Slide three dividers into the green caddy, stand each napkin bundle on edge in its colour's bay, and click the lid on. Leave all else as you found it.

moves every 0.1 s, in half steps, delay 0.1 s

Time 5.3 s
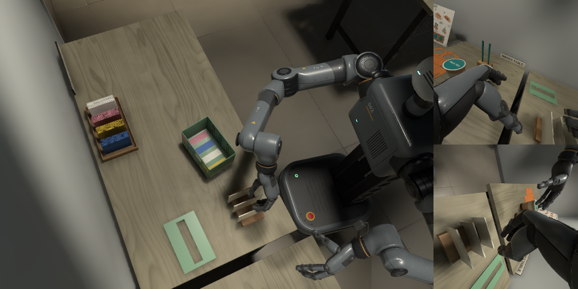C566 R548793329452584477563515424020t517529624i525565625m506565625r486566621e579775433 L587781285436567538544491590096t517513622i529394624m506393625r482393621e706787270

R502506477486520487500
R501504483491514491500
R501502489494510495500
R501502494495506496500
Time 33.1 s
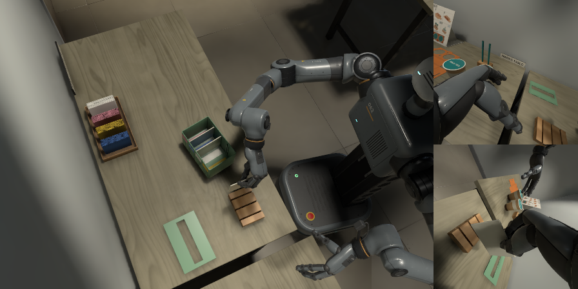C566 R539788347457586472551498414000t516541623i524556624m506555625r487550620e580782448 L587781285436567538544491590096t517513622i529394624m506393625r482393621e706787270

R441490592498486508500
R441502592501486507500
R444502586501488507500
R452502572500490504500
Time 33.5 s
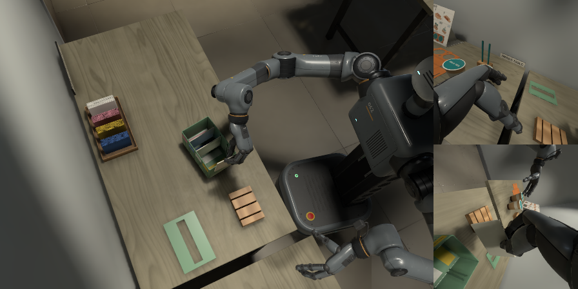C566 R527784366456584467559500420000t516541623i524556624m506555625r487550620e581780456 L586781285436567538544491590096t517513622i529394624m506393625r482393621e706787270

R462504557500492504500
R477510535501494503500
R489516519
R495514506
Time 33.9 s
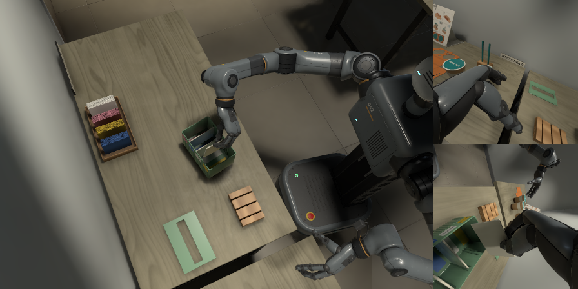C566 R518785379455582464565502424000t516541623i524556624m506555625r487550620e582779460 L586781285436567538544491590096t517513622i529394624m506393625r482393621e706787270

R499508502
hold
hold
hold
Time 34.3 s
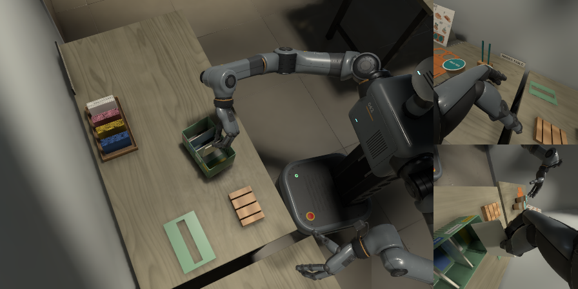C566 R518788380455582465565502424000t516541623i524556624m506555625r487550620e582780460 L587781285436567538544491590096t517513622i529394624m506393625r482393621e706787270

R500500500496498500500
R500500500492496498500
R499502502492496498500
R499504502494496499500
R500506500496498498500
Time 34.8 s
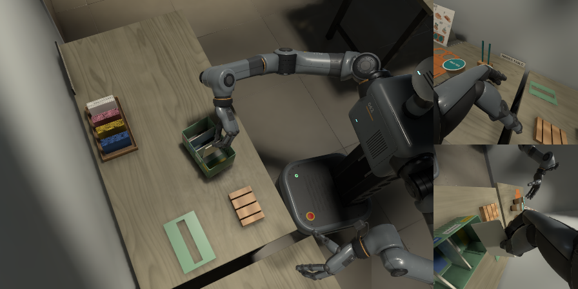C566 R518788379457581460566499425000t516541623i524556624m506555625r487550620e582782460 L587781285436567538544491590096t517513622i529394624m506393625r482393621e706787270

R500510500
R500514500
R502516501
R504512502t504527487m500489494
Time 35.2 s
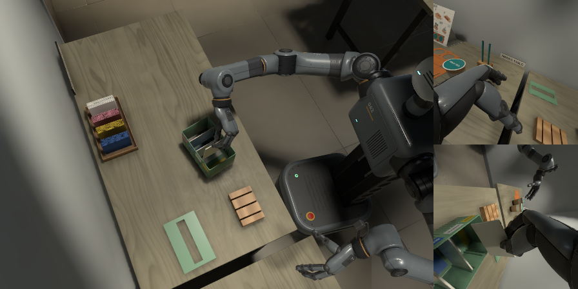C566 R518790379458580458567497426000t516541623i524556624m506555625r487550620e583783460 L587781285436567538544491590096t517513622i529394624m506393625r482393621e706787270

R504510502501500498500
R502508501502500496500
R496510498503500493500
R493516497506500492500
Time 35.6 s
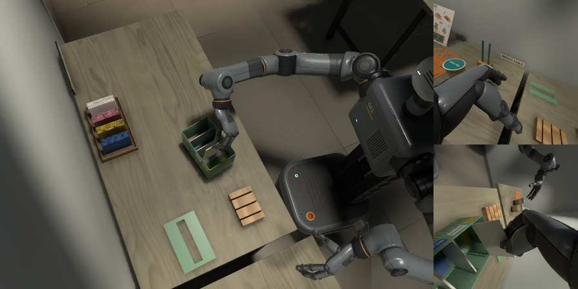C566 R518792380459581459567497426000t516541623i524556624m506554625r487550620e583784461 L587781285436567538544491590096t517513622i529394624m506393625r482393621e706787270

R494522495506500492500
R495528496
R496538498502500496500
R498550499
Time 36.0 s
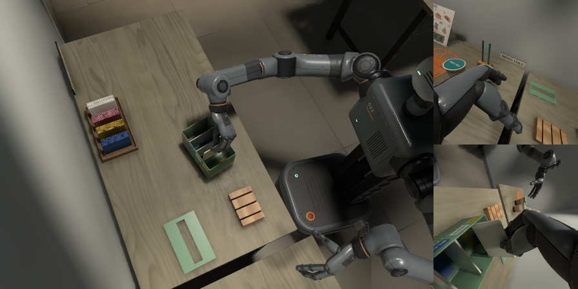C566 R517796379463584461567496426000t516541623i524556624m506554625r487550620e582783458 L587781285436567538544491590096t517513622i529394624m506393625r482393621e706787270

R500558500
R500560500
R498560499
R499554497e510528494
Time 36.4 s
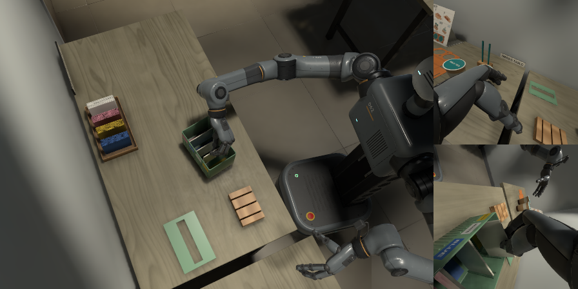C566 R517806379463585462567495426000t516541623i524555624m506554625r487550620e584787458 L587780285436567538544491590096t517513622i529394624m506393625r482393621e706787270

R501546498
R501534498
R499526497
hold
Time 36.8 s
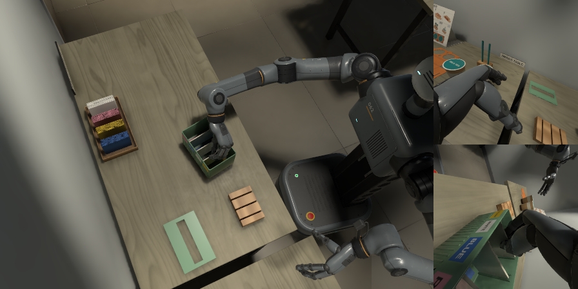C566 R516815379464585462567495426000t516541623i524555624m506554625r487549620e585792457 L587781285436567538544491590096t517513622i529394624m506393625r482393621e706787270

hold
hold
R501504498t503521491i499487495m500491496
R501500498t501507498i500495499m500497499r500499500
R499500497t500499500i500501500m500501500r500501500
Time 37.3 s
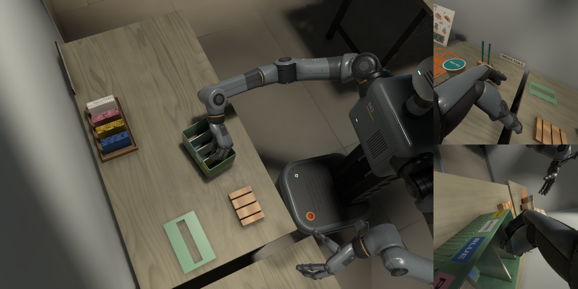C566 R516816379463585462567495426000t516540623i524555624m506554625r487549620e585792457 L587780285436567538544491590096t517513622i529394624m506393625r482393621e706787270

R498498499t500499500i500501500r500502500
R497486501t500499499i500502499m500502499r500503500
R497468501t500501500i500499500m500500499r500501500
R500444500t500498500i500502500m500503500r500503500
